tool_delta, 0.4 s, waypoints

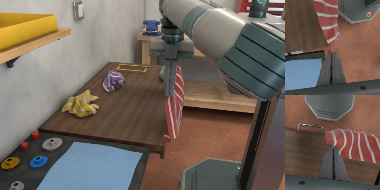R 136 321 931, 0 100 0, -21 0 -98, 2. L 88 320 668, 0 100 0, 98 0 -21, 2. Base. Camera 1333, 0 45 89, 100 -1 0

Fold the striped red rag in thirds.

R451500550500500500498 L500452551500500500498 B500500500
